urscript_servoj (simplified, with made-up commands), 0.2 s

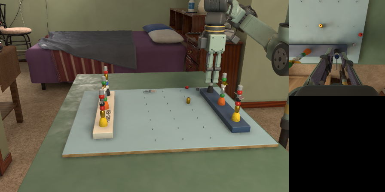R joints 88 102 -59 140 -58 100 -122, 480 -64 85, 0 0 -100, 1 -100 0, 24. Torso joints 600. Base. Camera 774 783 355, -7 -93 -37, -100 8 0
servoj([1.5375, 1.7829, -1.0225, 2.4408, -1.0095, 1.7378, -2.1379])
rq_move(204)
set_torso([0.600])
set_base([0.000, 0.000, 0.0000])

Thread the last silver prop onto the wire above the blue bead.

servoj([1.5361, 1.7890, -1.0088, 2.4315, -0.9963, 1.7451, -2.1392])
